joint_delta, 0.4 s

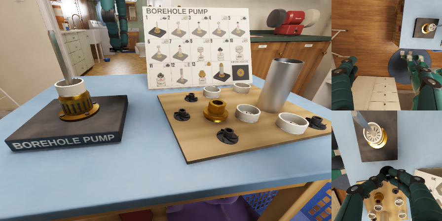R joints 122 30 -84 72 104 -86 69, 532 45 181, 0 1 -100, 100 -1 0, 9, tips 0 -13 145, 12 12 147, -12 13 146. L joints 34 138 1 68 -47 116 -96, 342 509 492, 0 0 -100, 0 -100 0, 126, tips 0 75 145, 12 -74 147, -12 -74 147. Torso joints 414. Base. Head -8 31. Camera 189 -12 207, 85 -11 -52, -13 -99 0

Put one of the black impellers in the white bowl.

R564402541408530441521491t500507497i500493497m500493497 L499501501499501500500500 B500500500
